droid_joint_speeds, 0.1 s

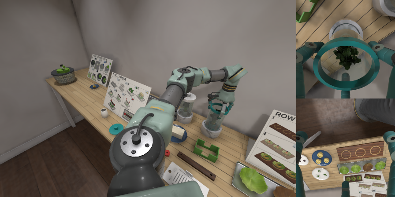R joints -28 134 58 109 -86 116 104, 373 -256 1303, 0 0 -100, 0 100 0, 142, tips 0 -82 147, 71 41 147, -71 41 147. L joints 93 59 -93 59 -123 109 84, 539 540 1038, 0 0 -100, -48 88 0, 84, tips 0 52 147, 43 -25 147, -42 -24 147. Torso joints 442. Base. Head 80 34. Camera 41 89 1496, 14 81 -57, 99 -17 0

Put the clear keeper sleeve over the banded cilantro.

[0.00, 0.00, 0.00, 0.00, 0.00, 0.00, 0.00, 0.00, 0.000, 0.000, 0.000, 0.000, 0.000, 0.000, 0.000, 0.000, 0.000, 0.00, 0.00, 0.00, 0.00, 0.00, 0.00, 0.00, 0.51, 0.000, 0.000, 0.000, 0.000, 0.000, 0.000, 0.000, 0.000, 0.000, 0.000, 0.000, 0.000, 0.00, 0.00, 0.00]
